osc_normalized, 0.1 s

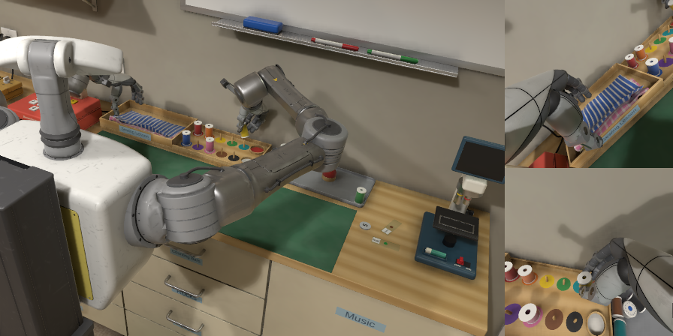R 764 -46 107, 4 34 -94, 97 -23 -5, 21, tips 16 33 134, 25 70 135, 6 70 135, -11 66 131. L 672 339 118, 13 -3 -99, -96 23 -14, 77, tips 11 -4 134, 25 -97 135, 6 -98 135, -12 -98 131. Base. Camera -465 -562 851, 77 30 -56, 40 -91 7

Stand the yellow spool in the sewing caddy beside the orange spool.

[0.020, 0.058, -0.003, 0.076, -0.014, 0.013, 0.88, 0.000, 0.000, 0.000, 0.000, 0.000, 0.000, 0.000, 0.000, 0.000, 0.000, 0.000, 0.000, 0.000, 0.000, 0.000, 0.000, 0.000, 0.000, -0.48, 0.000, 0.000, 0.000, 0.000, 0.000, 0.000, 0.000, 0.000, 0.000, 0.000, 0.000, 0.000, 0.000, 0.000, 0.000]
